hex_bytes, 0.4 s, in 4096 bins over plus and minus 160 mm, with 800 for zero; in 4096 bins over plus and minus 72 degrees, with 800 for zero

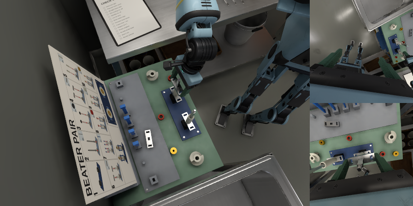R 82 692 322, -23 97 -10, -40 0 92, 75. L 483 374 103, 0 100 0, -94 0 34, 110. Base. Camera 1629, -1 94 34, 100 1 0

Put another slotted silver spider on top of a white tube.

7EF7FD82E8058047FD675800800800800800800000800800800
